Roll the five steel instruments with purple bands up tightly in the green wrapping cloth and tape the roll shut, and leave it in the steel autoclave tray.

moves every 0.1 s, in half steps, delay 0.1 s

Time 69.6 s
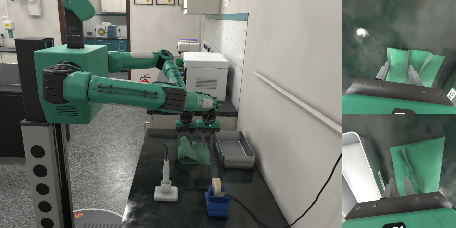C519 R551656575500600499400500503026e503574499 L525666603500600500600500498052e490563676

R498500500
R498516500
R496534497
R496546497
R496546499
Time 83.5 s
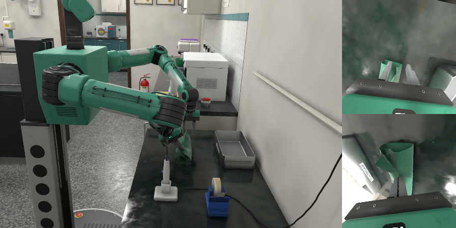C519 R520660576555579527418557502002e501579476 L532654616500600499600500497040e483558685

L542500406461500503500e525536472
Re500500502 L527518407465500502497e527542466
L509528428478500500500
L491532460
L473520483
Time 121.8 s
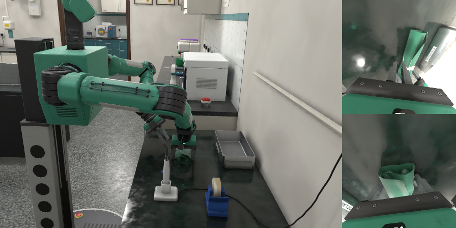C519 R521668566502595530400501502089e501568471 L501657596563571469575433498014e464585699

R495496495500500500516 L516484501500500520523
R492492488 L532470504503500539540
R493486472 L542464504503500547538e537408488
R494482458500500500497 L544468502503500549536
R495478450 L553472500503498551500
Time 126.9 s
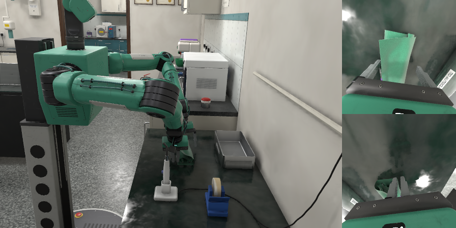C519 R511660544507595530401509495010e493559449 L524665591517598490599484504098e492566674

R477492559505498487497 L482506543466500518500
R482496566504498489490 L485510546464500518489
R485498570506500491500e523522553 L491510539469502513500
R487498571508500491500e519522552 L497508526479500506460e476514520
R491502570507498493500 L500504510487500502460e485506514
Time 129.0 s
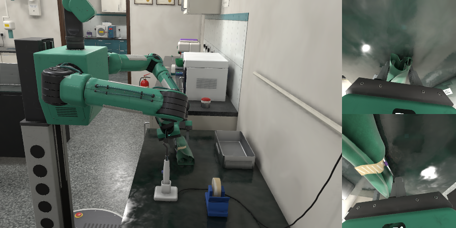C519 R508665593518588544403523494000e503576485 L521667603503591459600500506049e474572693

R510510512
R512510502
R507506493
R503502486
R502498480
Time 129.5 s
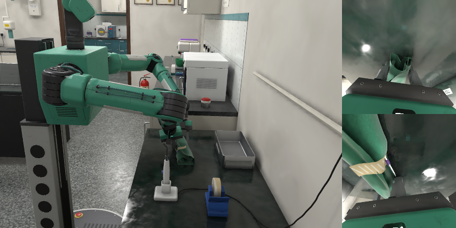C519 R511668595518588544403523494000e503578487 L521667603503591459600500506049e474572693

R502498478
R501498482
R501498486
R500498490
hold
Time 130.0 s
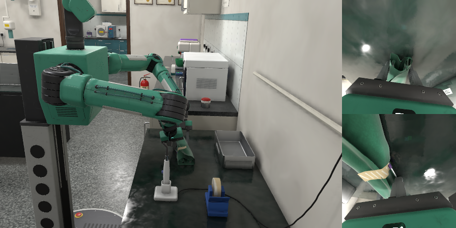C519 R512668591518588544403523494000e502577483 L521667603503591459600500506049e474572693

hold
hold
R498502498
R498504500
R499504494
R500504488
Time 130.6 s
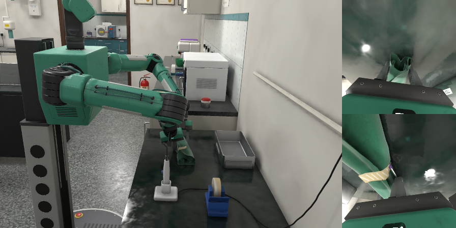C519 R512668591519588544403523494000e502577483 L521667603503591459600500506049e474572693

R501504482
R502504478
R502504478e501490496
R501504482e501490496
R501504486e500496498
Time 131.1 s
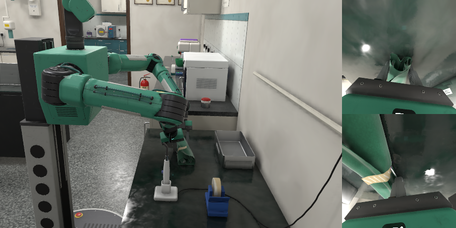C519 R512668588518588545403523494000e502576480 L521667603503591459600500506049e475572693

Re500502500
hold
hold
R500502488491502496500
R501502484485504493500
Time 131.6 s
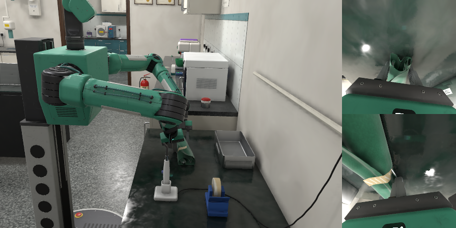C519 R512668587518588545403523494000e502576480 L521667603503591459600500506049e474572693

R501502482483504493500
R501500482485504495500
R501500484487504495500
R500500488489504496500
R491496494
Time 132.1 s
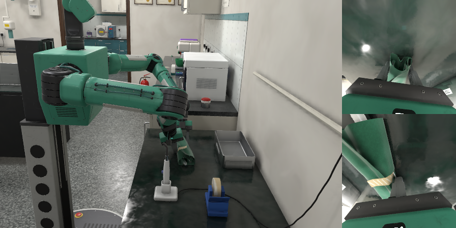C519 R513668584524591532404527494000e503573484 L521667603503591459600500506049e474572693

R480488498
R464470487499500504500
R455456467499500508510
R469464439500500510508
R487480416500500510512e486468422 Le502502498
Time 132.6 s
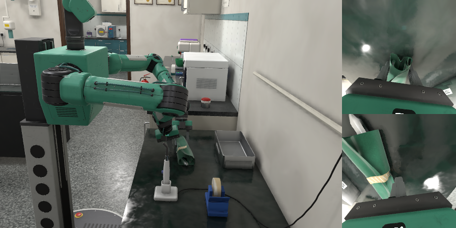C519 R506663580523593529403526494000e503569481 L521667603503591459600500506049e474572693

R497488404500500512500
R502490403500500512518
R508494402499500514500
R517498406501500516511
R528500414503500517500e470478433
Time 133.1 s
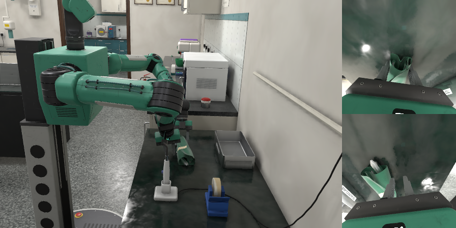C519 R506659555513595529401515494024e497562458 L521667603503591459600500506049e474572693

R538500428501500516500e476488453
R545502455499500514500e488506477
R546504482500500510500e500512500
R531500496e504512509
R510498500500500502500e502506502
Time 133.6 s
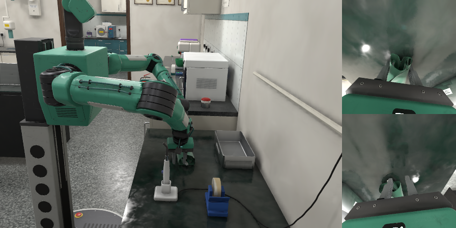C519 R517660540500596530400502494035e492560447 L521667603503591459600500506049e474572693

hold
hold
hold
hold
R510504510500492500503e511504518 Le508496491
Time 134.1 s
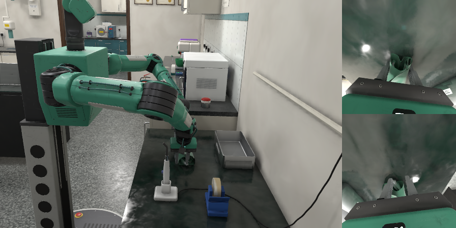C519 R519660540499596529400501494035e492560447 L521667603503591459600500506049e474572693

R520510522500484500500
R519518528500480500500
R514526525500478500500
R509524518500484498500
R502520511500492498492
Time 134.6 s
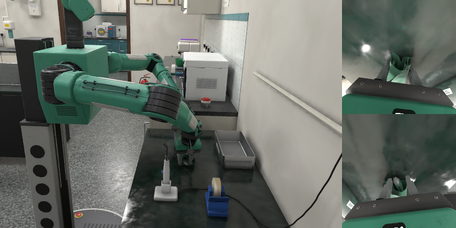C519 R523664545494596529402501479038e496564454 L521667603503591459600500506049e475571693

R495524505
R493524503500500502470
hold
hold
hold
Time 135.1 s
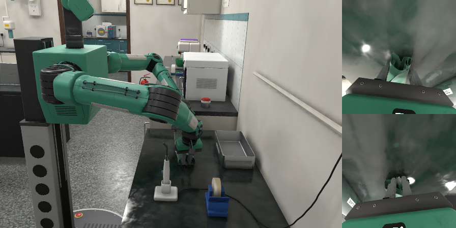C519 R524664546496595530403503477017e496565455 L521667603503591459600500506049e475571693

hold
hold
hold
R492526501497500504500
hold
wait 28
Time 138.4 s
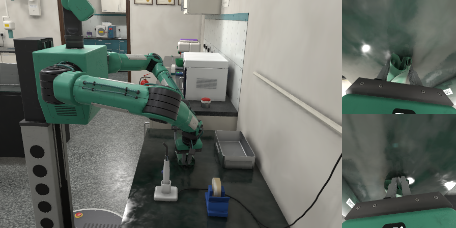C519 R524664546495595529403502477014e496566455 L521667603503591459600500506049e475571693

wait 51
R494514501498500502510
R494504499498500502528
R496498499
R498492500
hold
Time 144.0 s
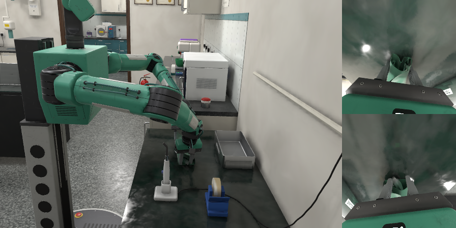C519 R523664546494596528403501477042e496565455 L521667603502591459600500506049e475571693

R498496500
hold
hold
R504498501500490500500e503502507
R511500504500480500496e504508511
R513502505500476500500e505516515
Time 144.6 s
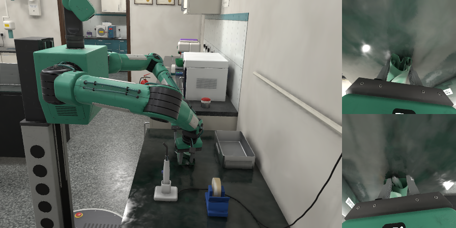C519 R524663546493596528403501474042e496565455 L521667603503591459600500506049e475571693

R511504504500478500500e505514515
R506510503e505514515
R502516502500496500494e502514509
R498518500
R498514498
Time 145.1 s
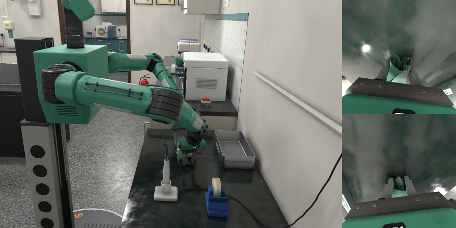C519 R527665548489596527408500460032e498568459 L521667603503591459600500506049e475571693

hold
hold
R498500500500500498468
hold
hold
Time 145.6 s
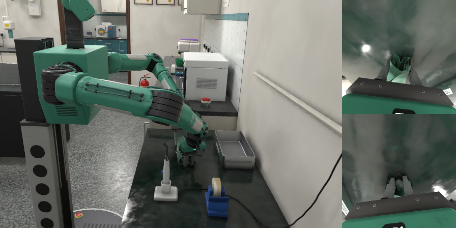C519 R527667548489596527408501460022e498569459 L521667603503591459600500506049e475571693

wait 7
R501500494
R504500489
R506498481
R506498479
R508498477
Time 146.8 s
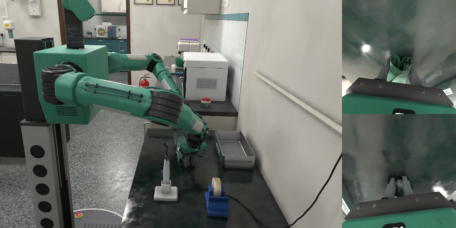C519 R528667545489596527408501460022e497569457 L521667603503591459600500506049e475571693

R509498475
R509498475
R506498479
R505498487
hold
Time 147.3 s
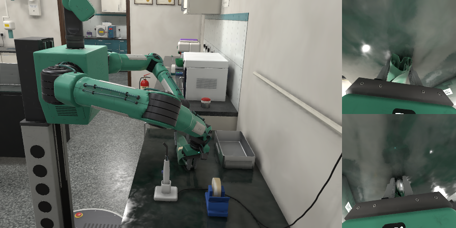C519 R530667539489596527408501460022e495569453 L521667603503591459600500506049e475571693

hold
hold
R491498496502508500500e497496493
R481498492504514503500e494494487
R475498491504520503500
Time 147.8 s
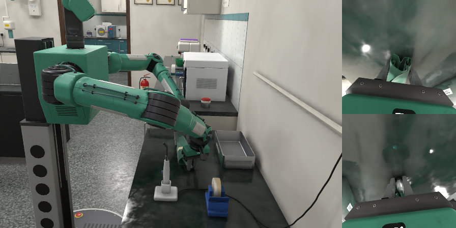C519 R529667538490596528407501464022e495569452 L521667603503591459600500506049e475571693

R473498491504524501500
R471498493504526501500
R470498497506526501500
R473498503504522501500
R478498510502516500500
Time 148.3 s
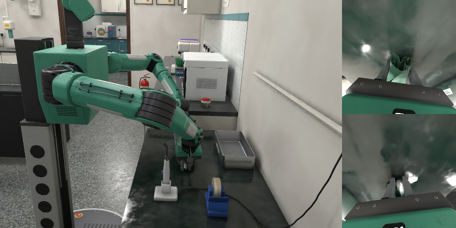C519 R522667537496594533401501486022e492567446 L521667603503591459600500506049e475571693

R485498517502510500500
R494498523
R495498526e512500523
R497500526e515498529
R497498526e512504525
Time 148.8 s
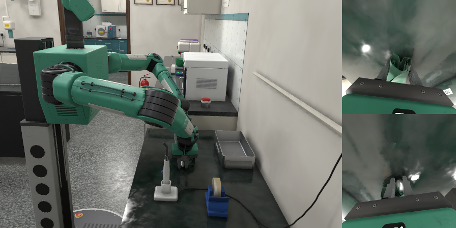C519 R520667543498594534400501492022e493566448 L521667603503591459600500506049e475571693

R496498524e510506522
R497498518e507502516
R498498512e506504513
R499498506e503502507
Re501508504
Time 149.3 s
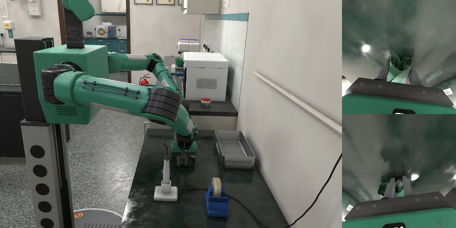C519 R520667548498594534400500492022e495566453 L521667603502591459600500506049e475571693

R498498502
hold
hold
R494498501500500500500
R490498500498500500500
R490498500496500499500
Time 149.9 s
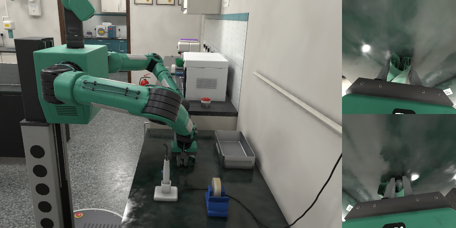C519 R519667548498594533400501492022e496566453 L521667603502591459600500506049e475571693

R490500498496500499510
R492500499498500500509
hold
hold
hold
hold
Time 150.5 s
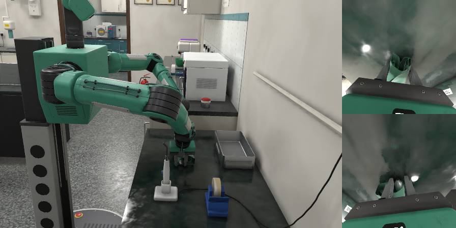C519 R518667548498595531400501492031e496565454 L521667603502591459600500506049e475571693

R498498498500500500504
R498498489502502500500
R499498482
R499498471506502501500
R500498465508502499500
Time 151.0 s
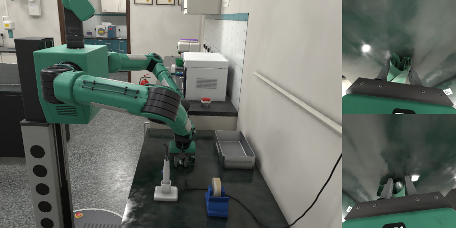C519 R518667545498595533400501493035e495565452 L521667603502591459600500506049e475571693

R500498476
R499498492502500500500
hold
hold
R500500502500500500466
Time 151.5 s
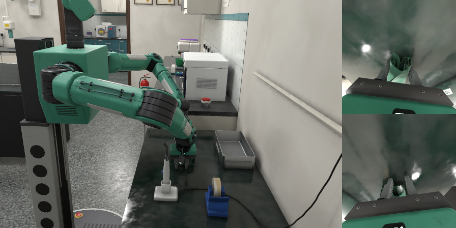C519 R518667541498593536400501494035e492566446 L521667603502591459600500506049e475571693

R502500502
R501498504
R501498504
R499500508502500500500
R498500510504500499500
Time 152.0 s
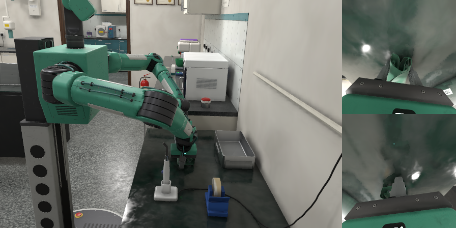C519 R519667542498593536400501494000e493567447 L521667603502591459600500506049e475571693

R498498512
R497498514
R497498516e509500518
R497498518e509500518
R496498520e509502518
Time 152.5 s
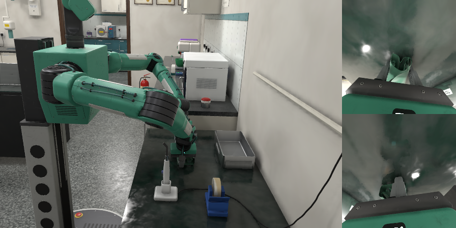C519 R519667545499593537400501494000e494567449 L521667603502591460600500506049e475571693

R496498522502500500500
R496496524
R498496524
hold
hold
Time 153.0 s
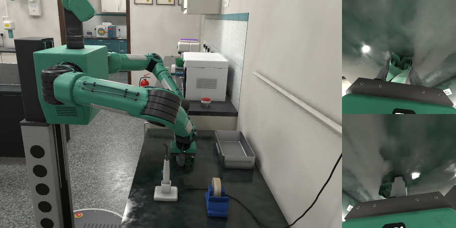C519 R519668548498593536400500494000e495567452 L521667604503592460600500506051e474571693

hold
R497498504
hold
hold
hold
hold
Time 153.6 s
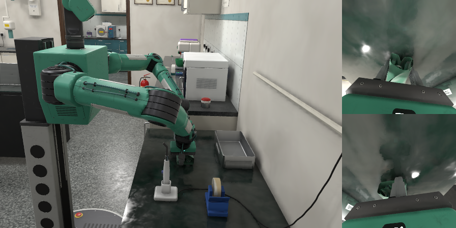C519 R519667550498593537400501494000e495567453 L521667604503592460600500506053e474571693

R497498504
R497498508
R498498502498500500500
R500496490496500499526
R505494472492500499500
R509494463490500500540
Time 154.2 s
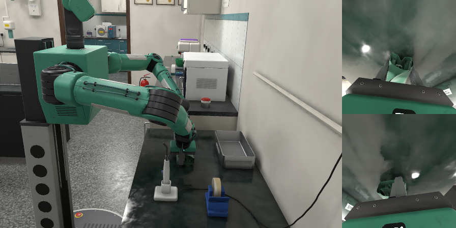C519 R519667550499593536400501494006e496567454 L521667604503591460600500506053e474571693

R511494472492500501526
R511496486496500499533
R509496494498500500500
R511498498498500500532
R507500505e507494516
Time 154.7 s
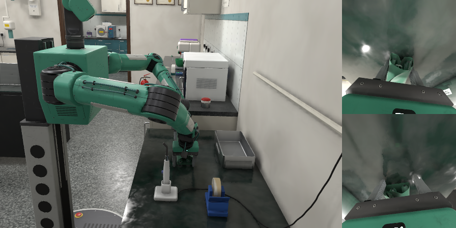C519 R522666544499595530400501494079e495565452 L521667603503591460600500506053e474571693

R503502517e511498527
R501502537e515504537
R497504558498500500495e519514550
R495504572e523518565
R496504577500500500488e520514567
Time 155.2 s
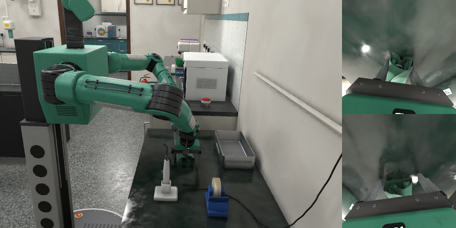C519 R523667552499596529400500494101e498565460 L521667603503591460600500506053e475571693

R496504566
R497504550
R497502526
R499498508
R498498500500500498500
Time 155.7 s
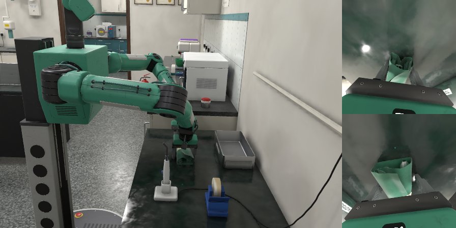C519 R522668568498596529400500494089e502568474 L521667603503591460600500506053e475571693

hold
hold
R498498498500500500496
hold
R498498498500500500496
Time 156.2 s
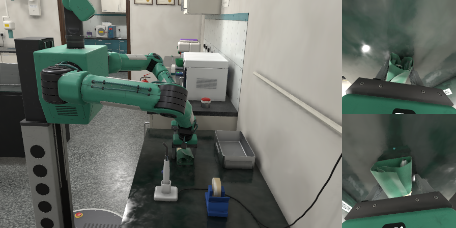C519 R522668568499596529400501494085e502568474 L521667603503591460600500506053e475571693

hold
R498498498502500500496
hold
R496500499500500500496
hold
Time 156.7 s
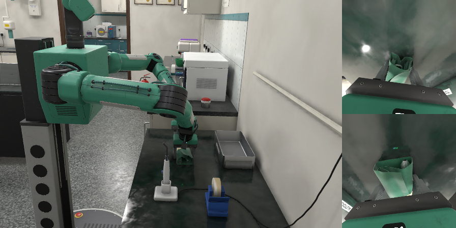C519 R522668568499596530400501494077e502568473 L521667603503591460600500506053e475571693

R498498500500500500496
R498498498
R498500498500500500496
hold
hold
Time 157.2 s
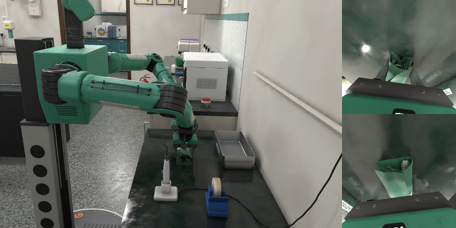C519 R522668568499596529400501494069e502568474 L521667603503591460600500506053e475571693

hold
R496498499500500500496
hold
R498500498500500500505
R498500498
hold
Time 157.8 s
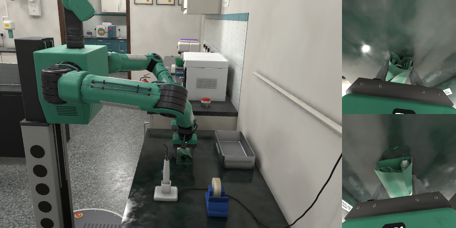C519 R522668568500596529400501495068e502568474 L521667603503591460600500506053e475571693

hold
R498496498500498502504 L497496495500500500504
R498490498 L497492495
R498484500 L499484496
R496476501 L498476498500500500500
R496472501 L498470498
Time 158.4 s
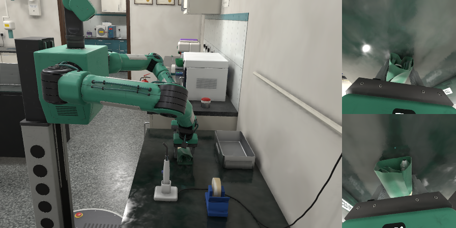C519 R522667568499596529400500494068e502567473 L521666603502591460600500506054e474570693

R496470499e500480498 L498470498
R498476500e500482498 L498476498
R498482500e500494498 L498482498e502490498
Le505494495
hold
